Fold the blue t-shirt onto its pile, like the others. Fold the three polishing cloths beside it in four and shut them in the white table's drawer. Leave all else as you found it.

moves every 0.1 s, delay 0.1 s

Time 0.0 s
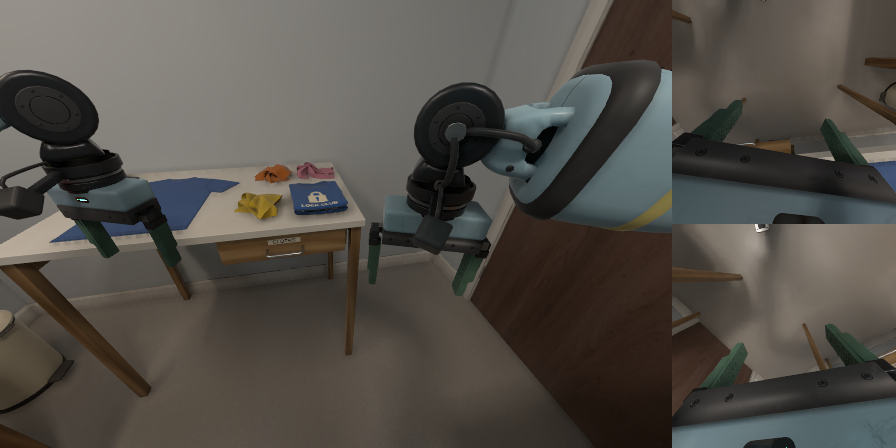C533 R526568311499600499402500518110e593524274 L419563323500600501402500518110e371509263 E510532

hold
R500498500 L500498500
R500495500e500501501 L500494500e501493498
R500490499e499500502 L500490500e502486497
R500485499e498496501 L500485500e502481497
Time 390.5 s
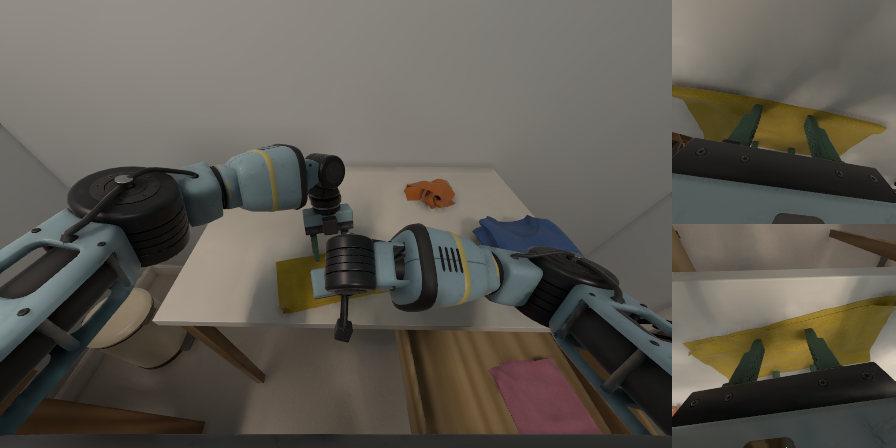C546 R499621314493594534402500481058e580580294 L495620337507594467598500520059e438552303 E500546

hold
R500503500500500500495 L500503499500500500493
L500504499
hold
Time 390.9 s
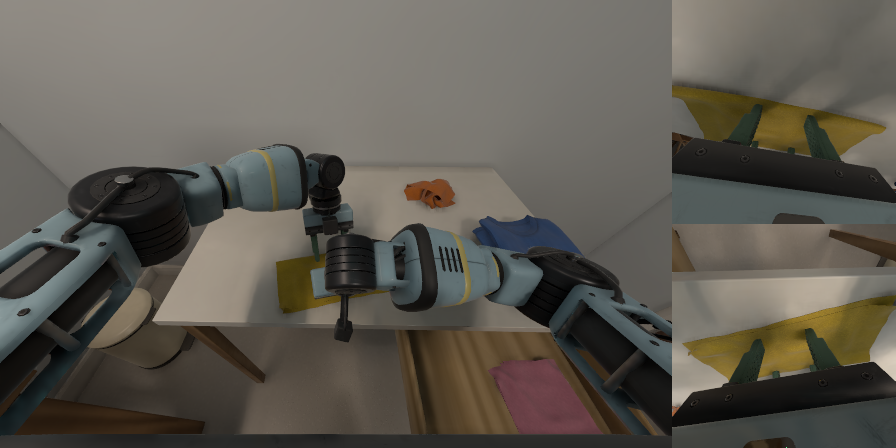C546 R499621314493594534402499481055e580580294 L495620337507594467598500520054e438552303 E500546

L500503500
R501503500499500499493 L500504500499500500494
hold
hold
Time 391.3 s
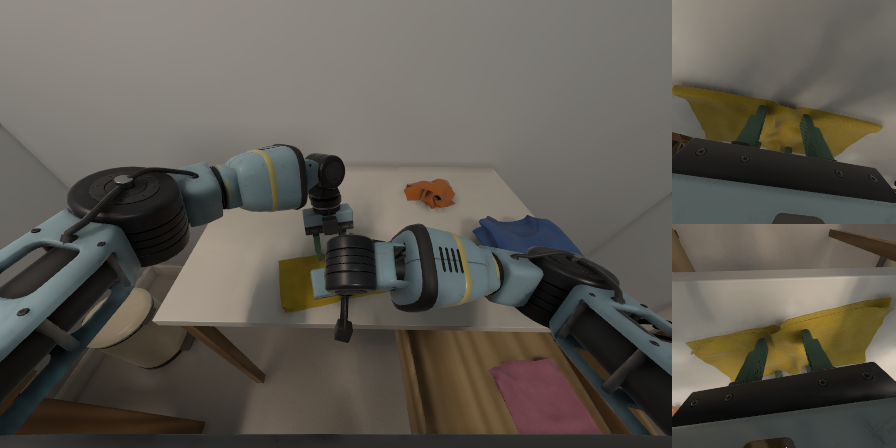C546 R499621314493594534402500481047e580580294 L496620337507594467598500520047e438553303 E500546

hold
R501504501500500500494 L500503500500500501493
L500504500
R501503500
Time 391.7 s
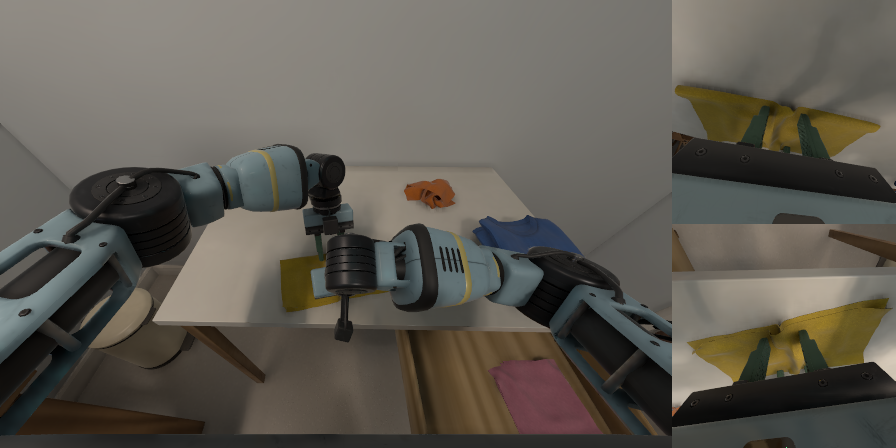C546 R499621314493594534402499480041e580580294 L496620337506594467598500520040e438553303 E500546

L499504500500500500500
R500504500499500499494 L499504500500500500494
hold
R501503500
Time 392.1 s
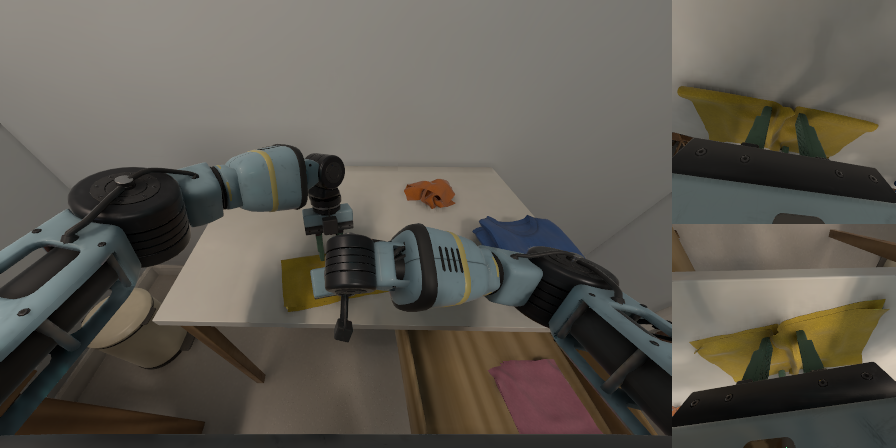C546 R499621314493594534402500480035e580580294 L495620337507594467598500520035e438553303 E500546

hold
R501504500500500500493 L500504500500500500494
hold
hold
hold
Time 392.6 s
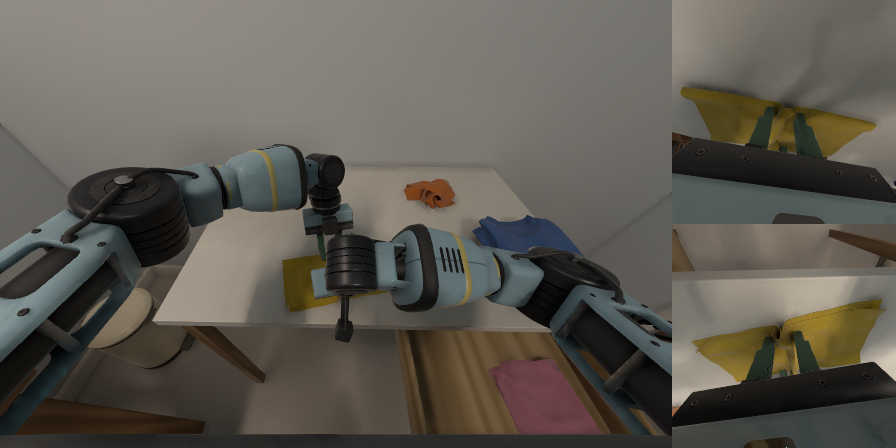C546 R499621314493594534402499480028e580580294 L496620337507594467598500520029e438553303 E500546

R501503499499501499494 L500504501500500501493
hold
R500504500
L499504500
